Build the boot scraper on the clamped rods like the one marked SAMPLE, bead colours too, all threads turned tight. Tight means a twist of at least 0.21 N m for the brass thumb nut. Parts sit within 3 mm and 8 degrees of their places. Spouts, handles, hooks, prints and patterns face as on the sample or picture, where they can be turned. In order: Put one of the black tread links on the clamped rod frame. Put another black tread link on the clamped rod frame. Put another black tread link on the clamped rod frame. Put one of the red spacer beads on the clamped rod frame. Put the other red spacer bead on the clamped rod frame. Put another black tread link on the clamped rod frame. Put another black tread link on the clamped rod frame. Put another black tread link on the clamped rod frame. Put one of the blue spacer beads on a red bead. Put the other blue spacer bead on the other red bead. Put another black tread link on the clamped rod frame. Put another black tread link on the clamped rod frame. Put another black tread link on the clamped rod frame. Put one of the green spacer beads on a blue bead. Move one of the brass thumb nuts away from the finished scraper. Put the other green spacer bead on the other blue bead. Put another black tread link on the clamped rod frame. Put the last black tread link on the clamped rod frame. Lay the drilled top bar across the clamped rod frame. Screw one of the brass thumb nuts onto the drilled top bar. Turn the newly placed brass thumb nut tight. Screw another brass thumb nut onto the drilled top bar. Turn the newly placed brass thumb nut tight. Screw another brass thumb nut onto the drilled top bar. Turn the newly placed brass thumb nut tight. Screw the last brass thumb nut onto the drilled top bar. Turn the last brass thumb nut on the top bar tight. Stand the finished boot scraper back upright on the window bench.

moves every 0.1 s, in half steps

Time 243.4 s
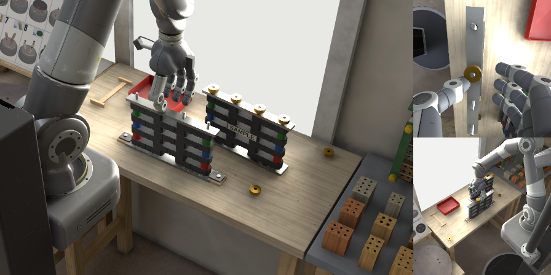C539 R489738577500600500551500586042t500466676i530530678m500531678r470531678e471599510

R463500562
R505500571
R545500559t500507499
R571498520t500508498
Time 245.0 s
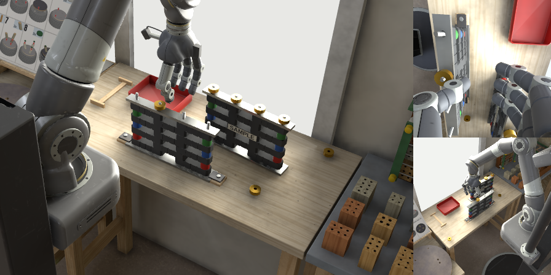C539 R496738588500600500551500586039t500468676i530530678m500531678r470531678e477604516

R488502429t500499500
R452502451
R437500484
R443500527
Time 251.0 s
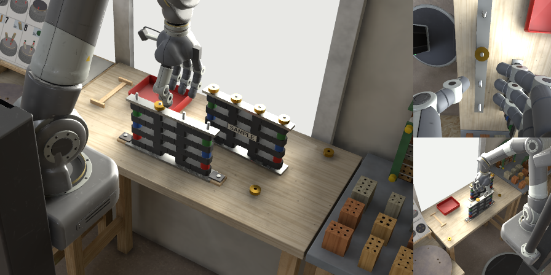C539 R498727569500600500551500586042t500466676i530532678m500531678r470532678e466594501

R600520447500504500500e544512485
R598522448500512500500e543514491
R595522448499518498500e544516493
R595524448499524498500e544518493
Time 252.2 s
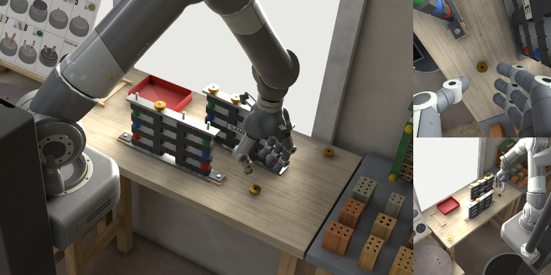C539 R549759542499600500587501549042t500466676i530532678m500532678r470532678e501614502

R497554502500506497500
R496528501
R498508501
R498500501502500499500
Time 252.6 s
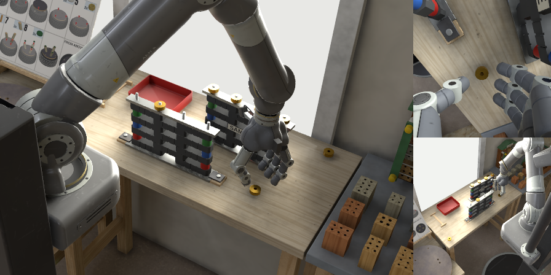C539 R549767542500600500588500547042t500466676i530532678m500532678r470532678e504618505

hold
hold
R500516500
R500534500
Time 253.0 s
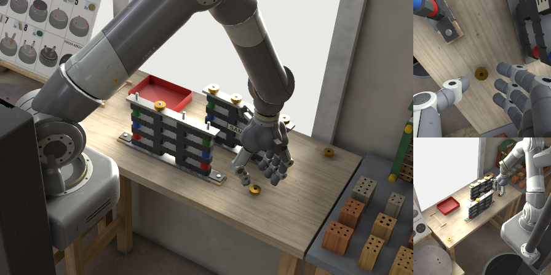C539 R549768542500600500588500547042t500466676i530532678m500532678r470532678e504618505

R501540502498500501500
R500536500
R498526501
R500518500
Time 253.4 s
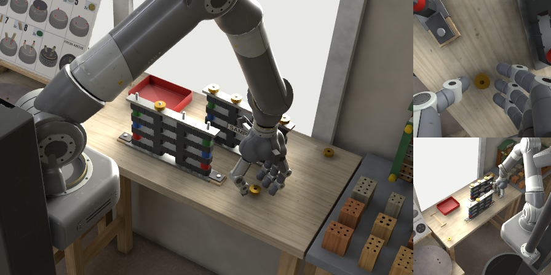C539 R548776542499600500588501547042t500466676i530532678m500532678r470532678e508624508

hold
R500502500
hold
hold
Rt500504500i500496500m500495500r500496500
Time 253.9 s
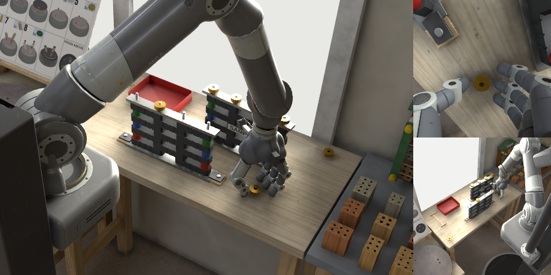C539 R549777542499600500588501547042t500466676i530532678m500531678r470532678e508624509

Rt500511500i500489500m500494500r500489500
Rm500494500
Rt500504500i500495500m500494500r500495500
Ri500501500m500499500
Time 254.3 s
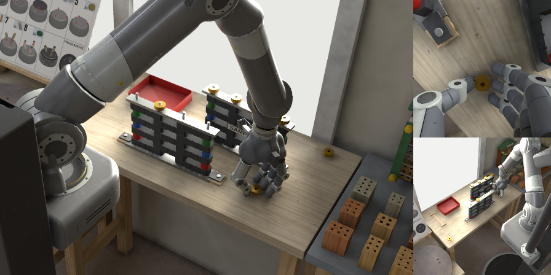C539 R549777542500600500588501547027t500474676i530523678m500524679r470523678e508624509

Rt500503499i500498499m500497499r500498499
Rt500505499m500497499r500497499
R500504500
R500508500m500497499
Ri500499500m500496499
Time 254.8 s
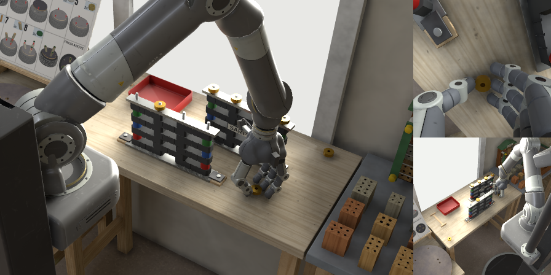C539 R549777543500600500588500547024t500476675i530521677m500524678r470520677e509625509

R499498498500498500500
R499464498500494500500
R500420500500486500500
R498388501500470500500i500499500r500499500
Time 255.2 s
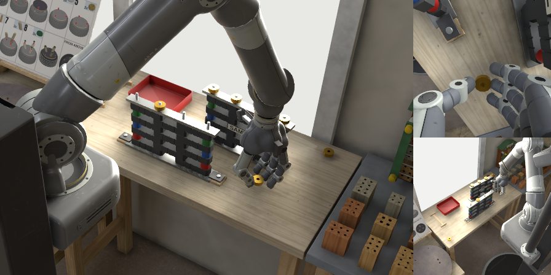C539 R549766542500600500584500554024t500477675i530520677m500524678r470520677e505619506

R494380502500452500500e453438445
R484382509498438501500
R467386516498430501500t500503499
R441402531498424501500m500495499
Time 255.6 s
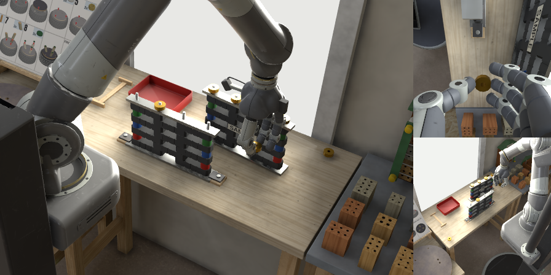C539 R543740545501600500549500587024t500477675i530520677m500524678r470519677e492605495

R421420541500420503500
R408438547500418503500
R401448550498418501500
R396454554498422501500
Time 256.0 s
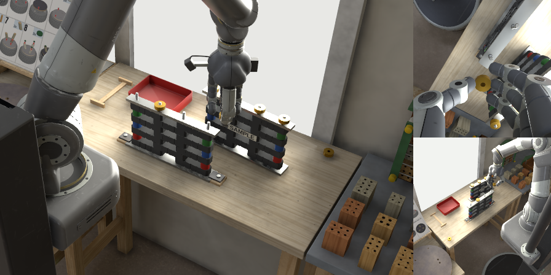C539 R523727556501600500488500599024t500477675i530520677m500524678r470519677e478597492

R397458553498428501500
R405480550500440503500
R415506543500452503500
R444530529500466503500
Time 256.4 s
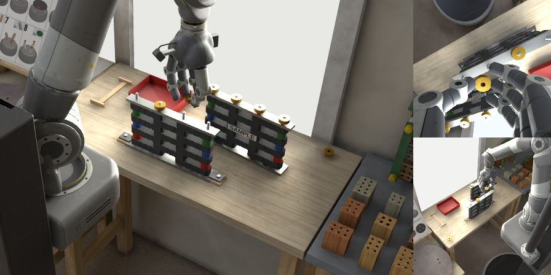C539 R503724566501600499448501585024t500477675i530520677m500524678r470519677e471594494

R473544514501480502500e532514514
R494532505
hold
R499498498500500500500
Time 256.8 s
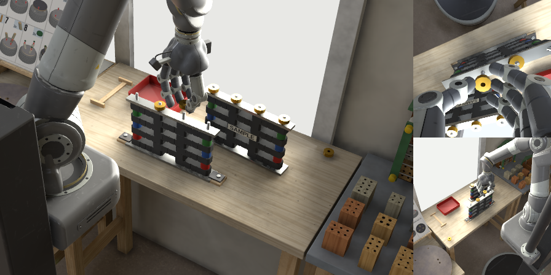C539 R501730567500600500443500582024t500477675i530520677m500524678r470519677e475596496

R497498500
R500502500
R502508499501500502500
R500514497504500502500
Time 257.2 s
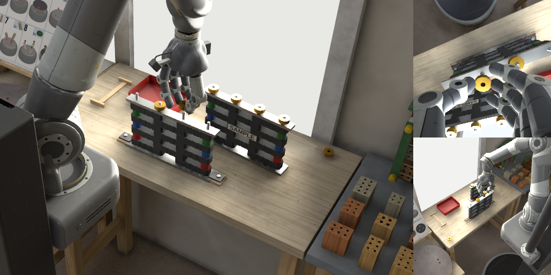C539 R501731567500600500443500582024t500477675i530520677m500524678r470519677e476597496

R500516497
R500514500
R500512503
R500510500
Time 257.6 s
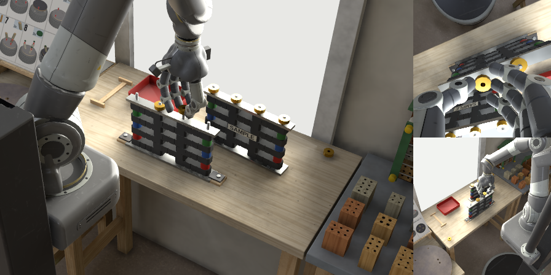C539 R501734567499600501443499582024t500477675i530520677m500524678r470519677e477598497

hold
R500502500
hold
hold
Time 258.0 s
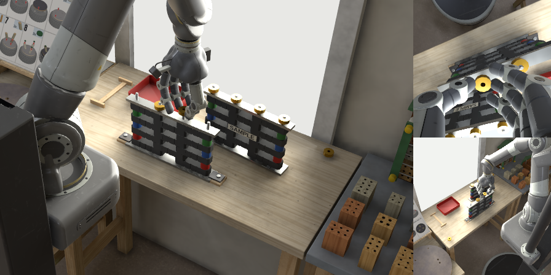C539 R501735567499600501443499582024t500477675i530520677m500524678r470519677e478598497

R500504500500542500500
R497508500500584500500
R497510500499598498500
R499510498499598498500
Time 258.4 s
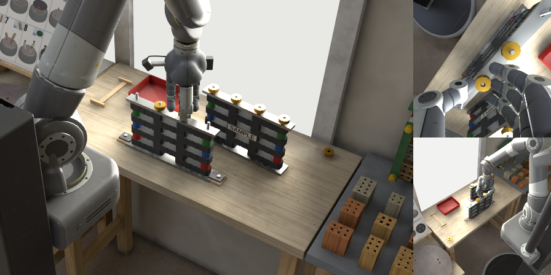C539 R500737566501600501500499600024t500477675i530520677m500524678r470519677e475597500

R500506500500598500500
R498500501500590500500
R498500501500556500500
hold
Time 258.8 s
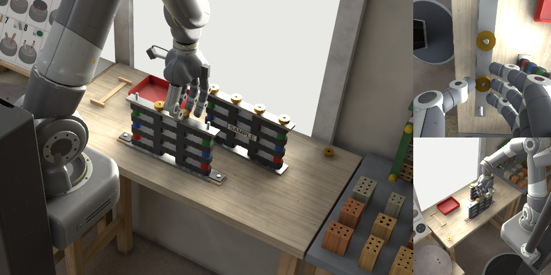C539 R500737567501600500551499586024t500477675i530520677m500524678r470519677e472597504

hold
R500500500
R499500506t500502499m500496499
R496502535t500501500m500499500
R496504570498500501500t500499500i500501500m500501500r500501500
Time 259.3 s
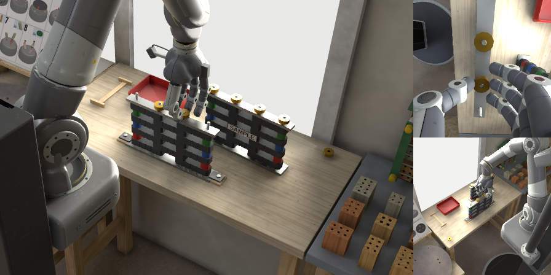C539 R500737569500600500551500586026t500473676i530520677m500522678r470519677e472598505

R519504580t500501499i500503500m500504500r500503500
R551504567t500504498i500504500m500506500r500504500e542530531
R570500518t500501499i500505500m500506500r500505500
R567496476t500496500i500507501m500505500r500508501
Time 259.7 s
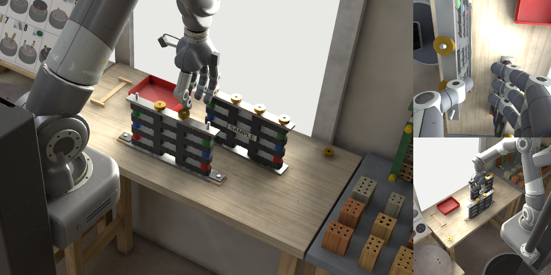C539 R508738581500600499551501586032t500472675i530523677m500528678r470523677e480604512

R527498448i500507501
R484502435t500496500r500505501
R453502453r500503500
R437500482
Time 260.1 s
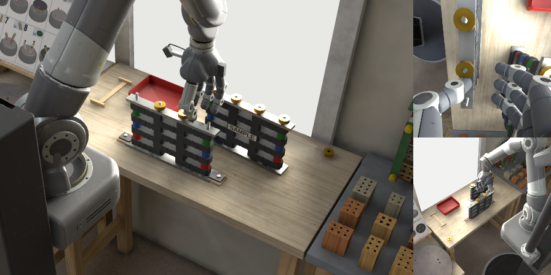C539 R508738569500600500551500586038t500469675i530530678m500531678r470529678e477600505

R440500527t500497501
R461500561
R504500569t500504500
R544500557t500506499
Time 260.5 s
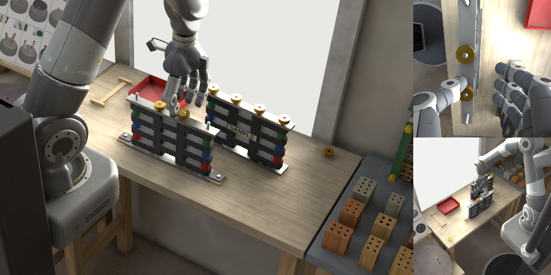C539 R500738578500600499551501586046t500461677i530530678m500531678r470530678e476601510

R570498518t500508499
R572498480t500506499
R532498449t500502499
R486502433t500500499
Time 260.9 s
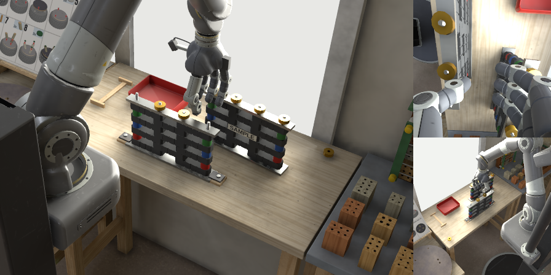C539 R512738575499600499551501586039t500469676i530530678m500531678r470531678e480603509

R453500453t500499500
R438500483
R440502526t500497501
R461500561
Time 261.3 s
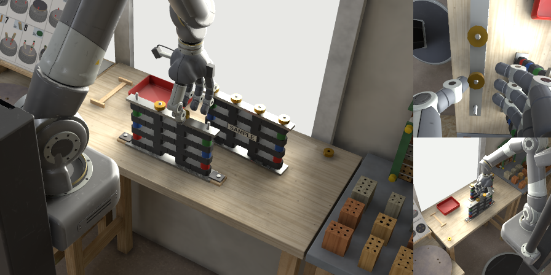C539 R501738570500600500550500586044t500464677i530530678m500531678r470531678e474599506

R505500571t500503499e526524533
R545500559t500506499
R571498520t500507499
R572496480t500506499
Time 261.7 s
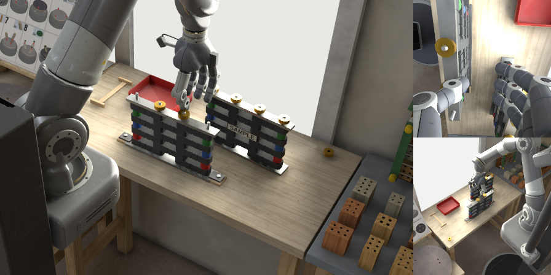C539 R507738581500600499551501586041t500466676i530530678m500531678r470531678e480603512

R532498449t500502499
R487502435
R453500453t500499500
R438500483
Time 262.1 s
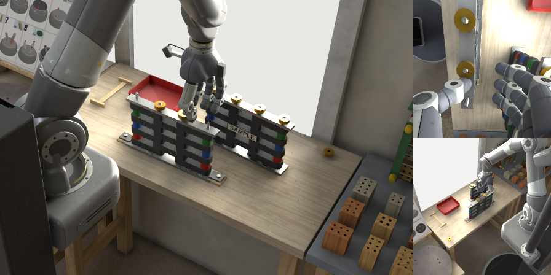C539 R508738569500600500550500586038t500469675i530530678m500531678r470531678e477600505

R440500526t500498501
R462500563
R505500571
R545500559t500506499
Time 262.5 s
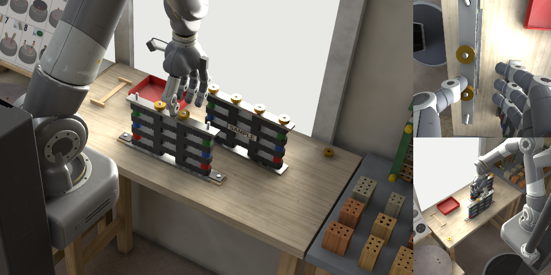C539 R500738578500600499551501586045t500462677i530530678m500531678r470531678e476601510

R571498520t500507499
R571498478t500505499
R531498448t500501500
R487502435
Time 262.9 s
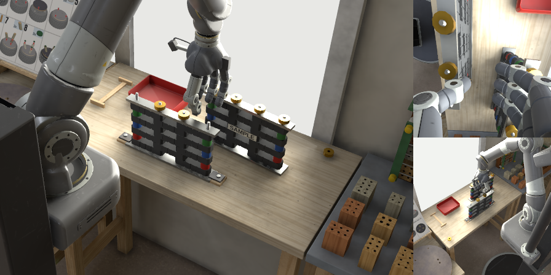C539 R512738575500600499551501586039t500468676i530530678m500531678r470531678e480603509

R454500454t500499500
R439500485
R441500528t500498500
R462500563
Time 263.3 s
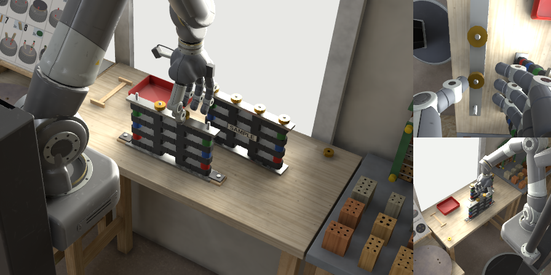C539 R501738570500600500550500586044t500463677i530530678m500531678r470531678e474599506

R504500576t500504499e528524534
R543500565t500507499
R571498522t500507499
R571496475
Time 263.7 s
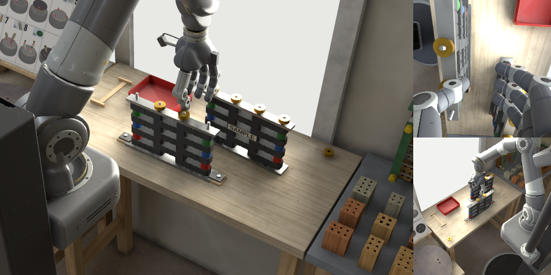C539 R508738582500600499551501586040t500467676i530530678m500531678r470531678e481604512

R534498441t500501500
R490502428t500499500
R452502451t500499500
R435500486500500500500
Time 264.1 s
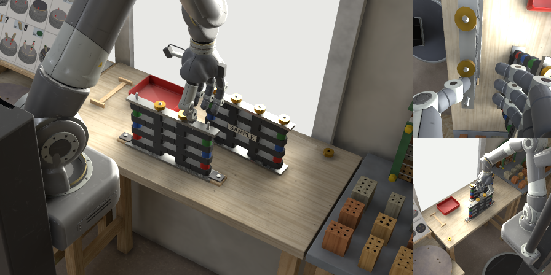C539 R508738569500600500550500586040t500468676i530530678m500531678r470531678e477600505

R443500527
R463500564
R503500582t500504499
R543500575t500507499
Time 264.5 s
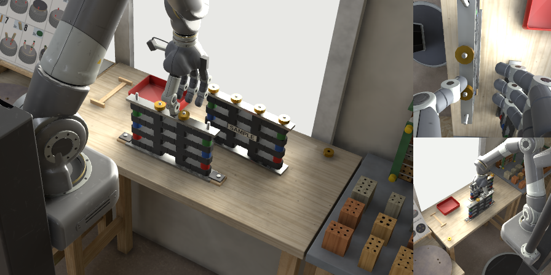C539 R500737579500600500551500586045t500463677i530530678m500531678r470531678e477601510

R571500522t500507499
R572498470t500503500
R536498434t500501500
R492500424t500499500
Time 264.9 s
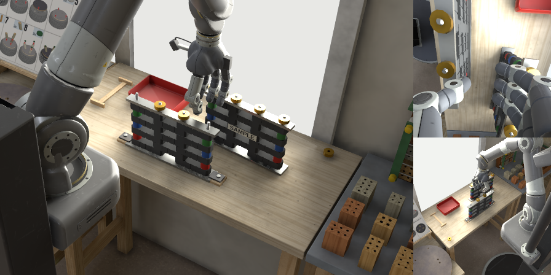C539 R513738575499600500551501586039t500468676i530530678m500531678r470531678e481603509

R452502448
R433500480
R453500497
hold
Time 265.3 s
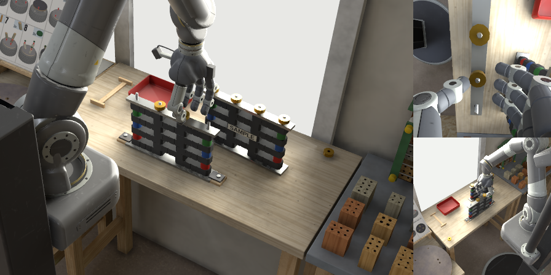C539 R502738568500600500550500586041t500467676i530530678m500531678r470531678e474598504

hold
hold
R486500532
R480500564e515516531
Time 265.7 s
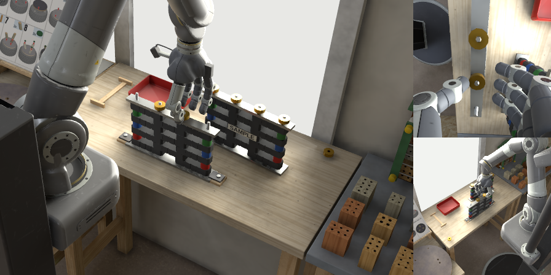C539 R501738570500600500551500586043t500464676i530530678m500531678r470531678e474599506

R506500580t500504499
R543500573t500507499
R571500522t500507499
R572498470t500503500
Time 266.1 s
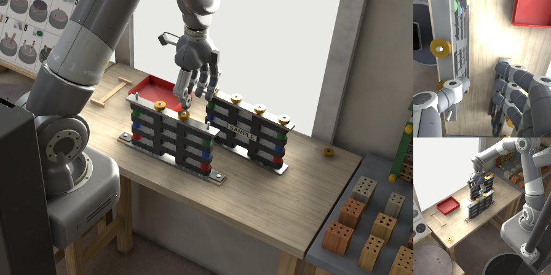C539 R508738583500600499551501586040t500468676i530530678m500531678r470531678e481604512

R535498432t500500501
R491502423t500499500
R449502448
R432500485
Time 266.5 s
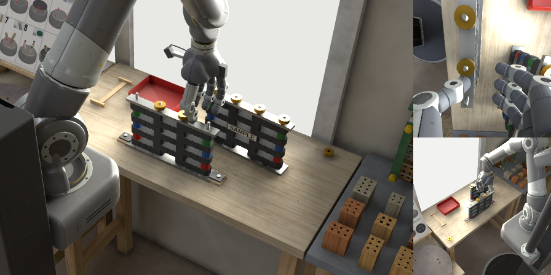C539 R508738569500600500550500586040t500468676i530530678m500531678r470531678e478600505

R441500528
R462500563
R502500580
R542500574t500507499
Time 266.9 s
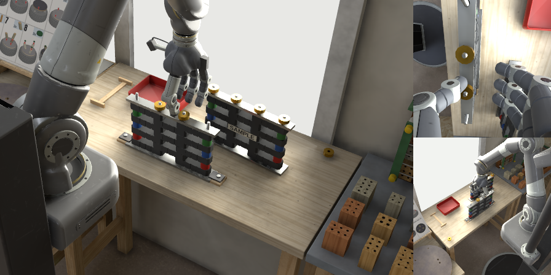C539 R500737579500600499550501586045t500463677i530530678m500531678r470531678e476601510

R572500524t500507499e541524509
R573498471t500502500
R538498433
R492502421t500499500
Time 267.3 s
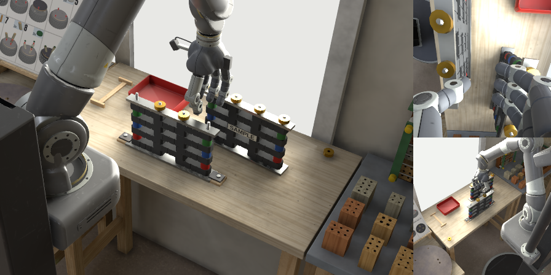C539 R513737575499600500551501586039t500468676i530530678m500531678r470531678e482603508

R452502448
R432500485
R441500528
R460502564
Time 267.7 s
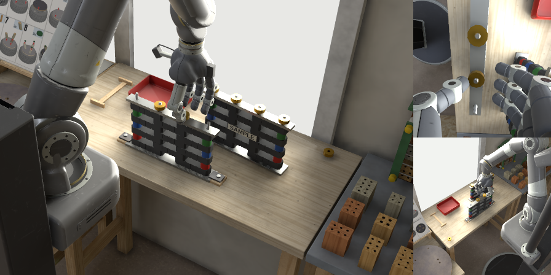C539 R502737570500600500550500586044t500464676i530530678m500531678r470531678e475599505

R500500582
R541500576t500508499
R572500524t500508499
R573498471t500503500
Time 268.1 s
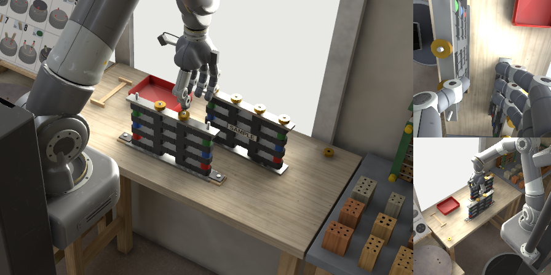C539 R508738582500600499550501586040t500467676i530530678m500531678r470531678e481604512

R538498433t500501500
R491502423t500499500
R452502448
R434500481
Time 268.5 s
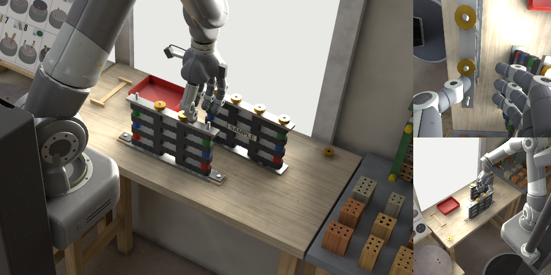C539 R508738569500600500551500586040t500468676i530530678m500531678r470531678e477600505

R456500497
R482502503
R498500504
hold
